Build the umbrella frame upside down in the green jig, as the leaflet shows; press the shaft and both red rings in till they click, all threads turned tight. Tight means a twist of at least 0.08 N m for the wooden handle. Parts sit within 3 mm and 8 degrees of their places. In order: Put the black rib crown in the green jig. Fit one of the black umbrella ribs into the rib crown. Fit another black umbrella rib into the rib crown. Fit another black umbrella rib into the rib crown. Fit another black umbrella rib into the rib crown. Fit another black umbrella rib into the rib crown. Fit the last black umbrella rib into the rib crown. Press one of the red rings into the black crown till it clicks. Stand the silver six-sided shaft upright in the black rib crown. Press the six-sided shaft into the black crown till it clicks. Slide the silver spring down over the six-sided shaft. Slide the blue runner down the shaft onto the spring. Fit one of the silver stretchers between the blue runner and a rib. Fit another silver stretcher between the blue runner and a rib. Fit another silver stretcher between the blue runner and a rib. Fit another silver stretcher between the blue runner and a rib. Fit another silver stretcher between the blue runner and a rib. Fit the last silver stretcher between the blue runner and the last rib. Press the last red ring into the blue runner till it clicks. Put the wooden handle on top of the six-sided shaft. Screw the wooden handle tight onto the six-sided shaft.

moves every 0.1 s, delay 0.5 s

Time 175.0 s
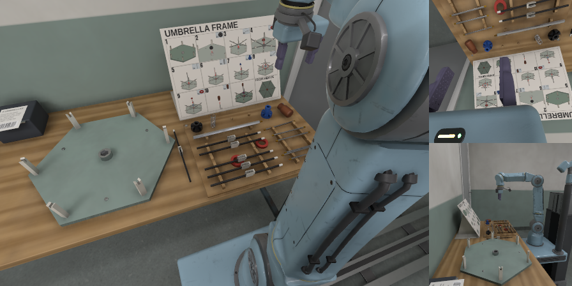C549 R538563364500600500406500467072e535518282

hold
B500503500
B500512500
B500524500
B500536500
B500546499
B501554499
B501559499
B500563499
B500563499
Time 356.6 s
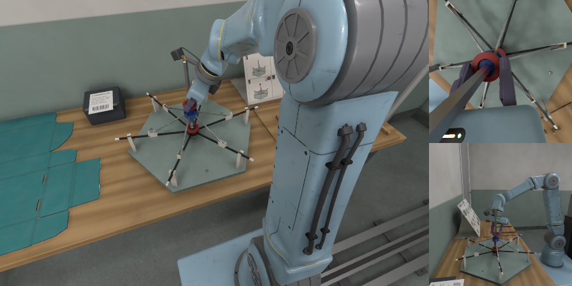C549 R482595375451586510519500598039e528520297

R500505500
R499505500
R499507500501500499500
R499508501
R499510501502499498500
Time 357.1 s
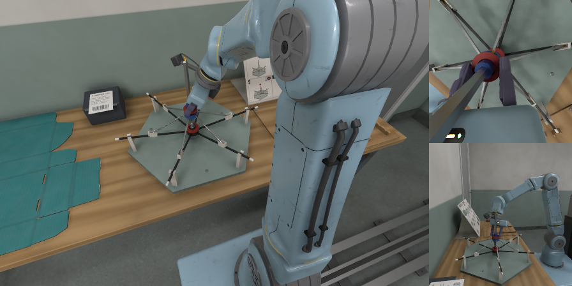C549 R482600375453587510519499598039e528521299

hold
R499508500501500499500
R500503501500500499500
R501498500499500500500
R501497500
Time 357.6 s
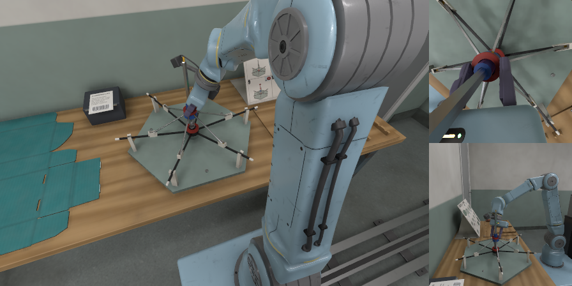C549 R482600376452587510519499598039e527521299

hold
hold
hold
R500501500
R500502500500500500511
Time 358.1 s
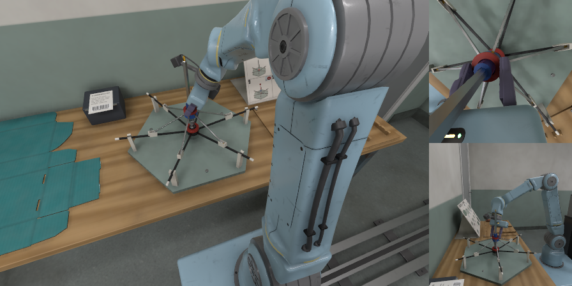C549 R482600375452587509518500598039e528521299

hold
hold
hold
hold
R502497502
R506493503
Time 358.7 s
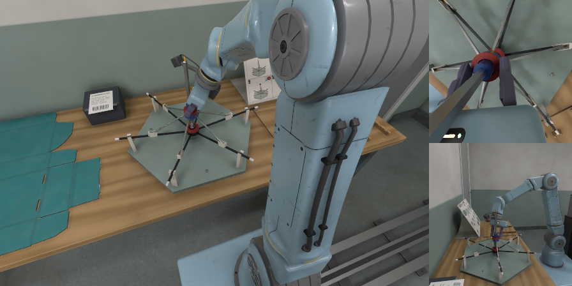C549 R482600375452587509518499598050e528521299

R516490500
R526488496
R539488496500501501500
R548490498500503501500
R552496503500505502500
R553502509501507503500
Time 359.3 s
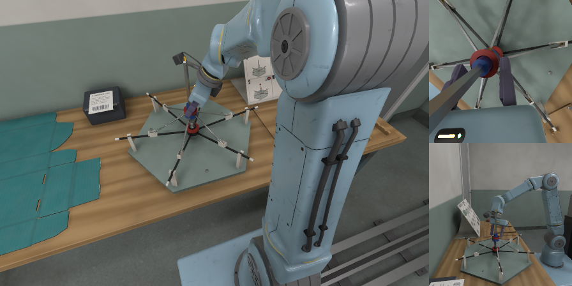C549 R485597376452587509518500598050e529521298

R553507513501509504500
R552508514501509505493
R552510515501509505500
R552510515502509504500
R552509515502509504500
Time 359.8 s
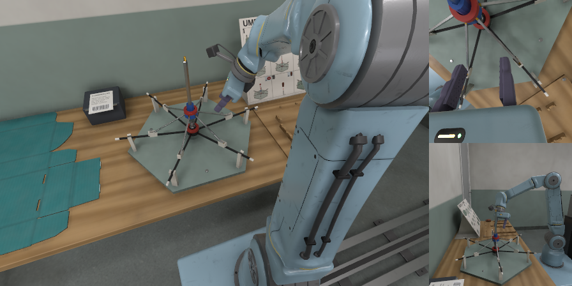C549 R513594377450585515527499596050e534520294

R552509515502509504500
R552510515502509504500e521508521
R551510514502509504500
R552509515503509504500
R552509515503509504500
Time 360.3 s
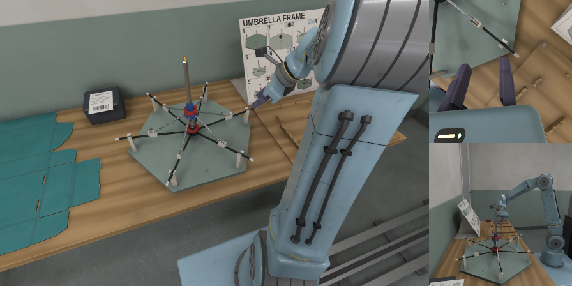C549 R538598385446580525541500591043e540522303

R552510515503510503500
R551510515503510503500
R552509515503509504500
R553509515503509504500
R553510515503509503500
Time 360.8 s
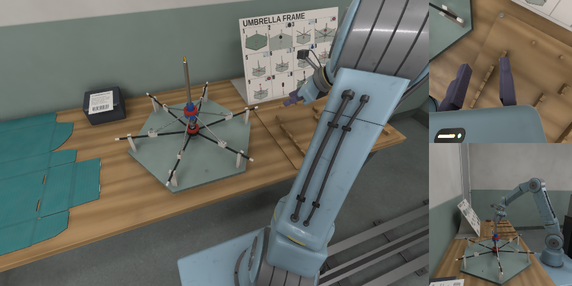C549 R567604393445575537556500583043e552528315

R552510515504509503500
R552509515504510503500
R553509515504510503500
R552510516504509503500
R552511516504509503500
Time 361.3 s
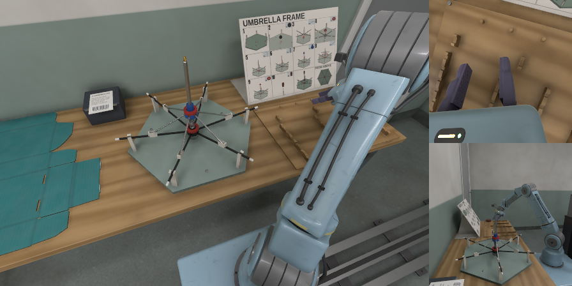C549 R595609401448569550569500572043e568538326

R551512518504510503500
R547512519504509502500
R534513519503507501500
R520511517502505501500
R508506510
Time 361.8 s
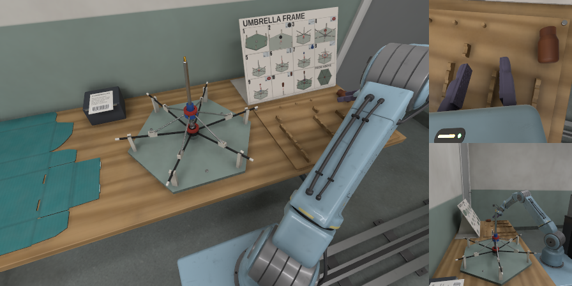C549 R624614410453562563581501559043e585554333

R503503504501501500500
hold
hold
hold
hold
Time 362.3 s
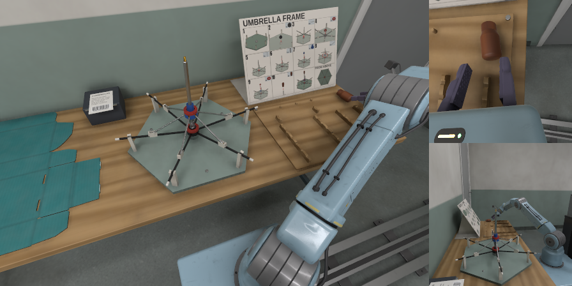C549 R640620418459558570587501550043e595568338

R499499500
hold
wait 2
R494507509
R489513518
R488515519
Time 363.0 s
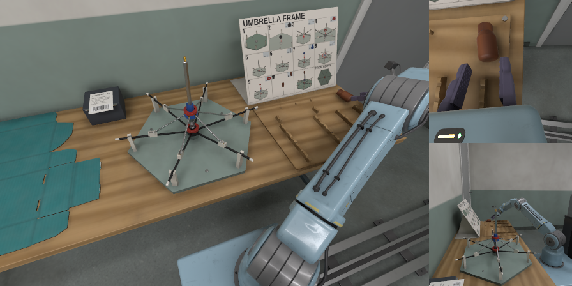C549 R639620418459557571587500550043e595568338

R491511513
R493507508
R496505503
R498502500
hold
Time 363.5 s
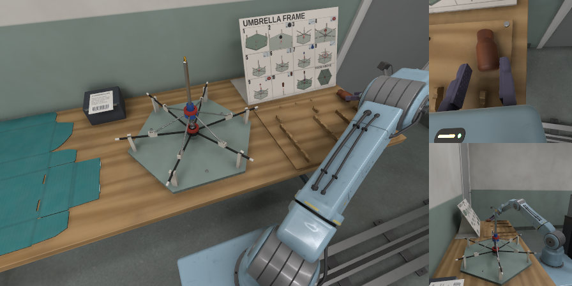C549 R636624424459558571587501550043e594571341

hold
R500500500500500500460
R500500500500500500460
R500500500500500500460
R500500500500500500463
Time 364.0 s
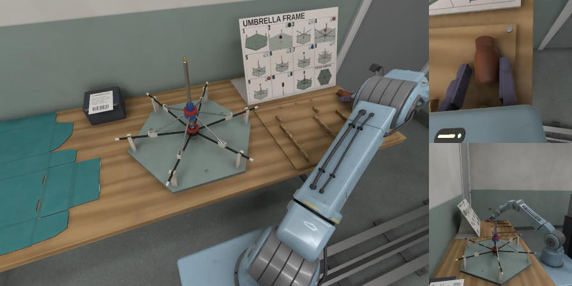C549 R634627426459557571587500550043e593571343

hold
hold
hold
hold
R497487498499498499500
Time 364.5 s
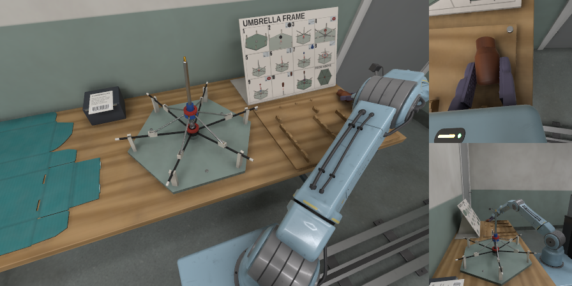C549 R634627426459557571587500550031e593571343

R490474496498494498500
R475467490495485496500
R463471485492477494500
R457474482491473492500
R455478481491472491500
R455480481491472490500
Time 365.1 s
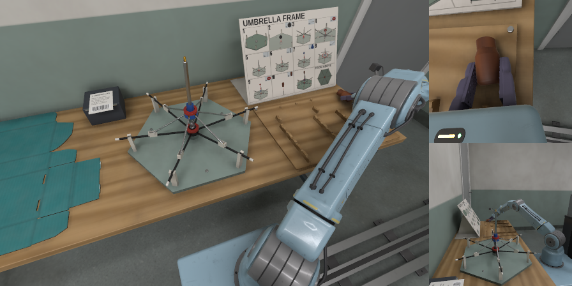C549 R633623425458558569586500552031e591568342

R456480481493472490500
R456480481494471489500
R457481481495471488500
R458481481497471487500
R458480481498472488500
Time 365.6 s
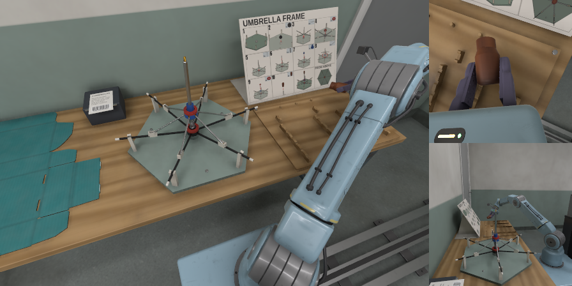C549 R612609417444573539556499583031e582558341

R458480482499472488500
R459481483501472487500
R459480484503472487500
R459479484504472488500
R460480484504472489500
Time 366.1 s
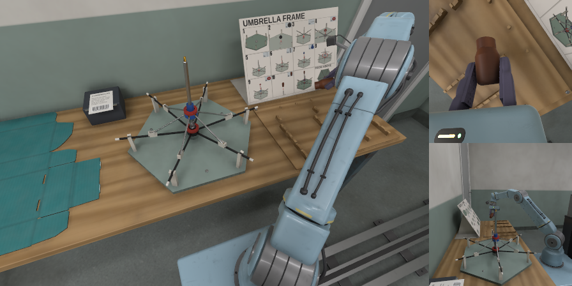C549 R589598406451587503506500600031e566546337

R459480485505472489500
R459480486507472490500
R459479486509472490500
R459479486510472492500
R459480486510473493500
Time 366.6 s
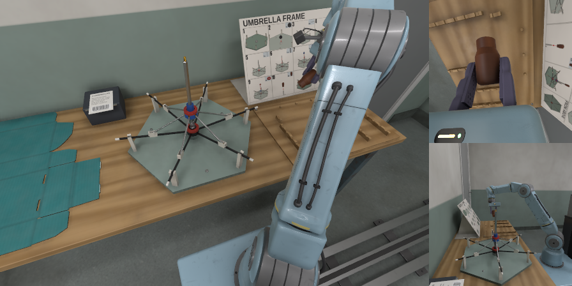C549 R567587397475596488456499590031e549533325

R459480487510473494500
R457479487511473495500
R457479487512472496500
R457479487512472498500
R456479488512473499500
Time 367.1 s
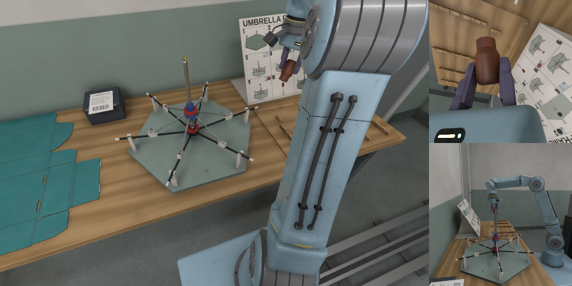C549 R545576389497600497416499555031e538523307

R456479487513473500500
R455479487513472502500
R455479486512472503500
R455479487512473504500
R454479486512473506500
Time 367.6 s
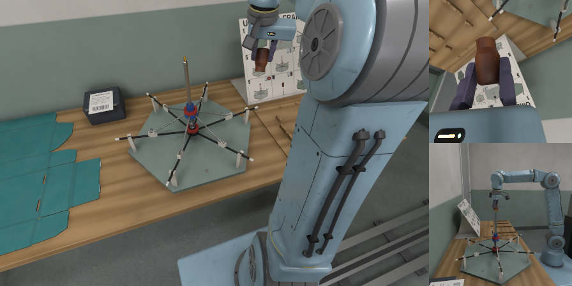C549 R520564382500598521400500501031e533519290

R454482485511472507500
R456485486509473507500
R465492488507479507500
R475499492505486506500
R487501496503493503500
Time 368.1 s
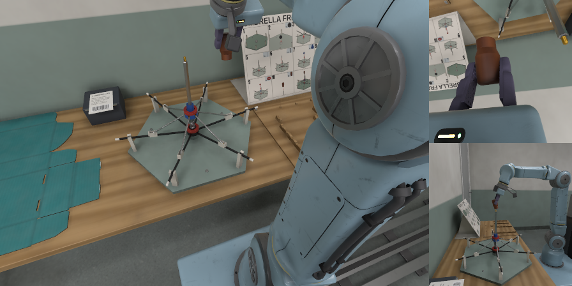C549 R498554375481591537411500455031e532518278

R496501499
hold
hold
hold
hold
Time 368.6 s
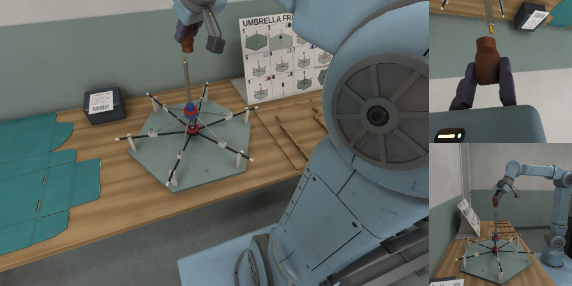C549 R479549368457582538434500425031e532518274

R501500500500499500500
hold
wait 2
R500505500499500499500
R500509499
R499509499
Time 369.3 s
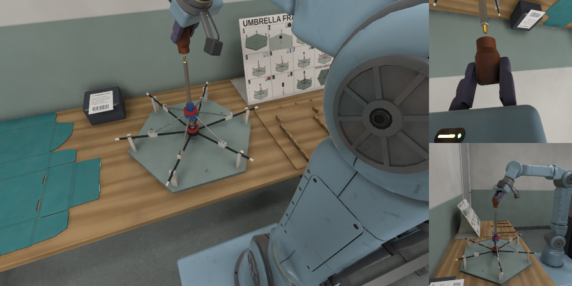C549 R479549368456582537435500424031e533518274

R500506499
R500506500
R500505500
hold
R500501500
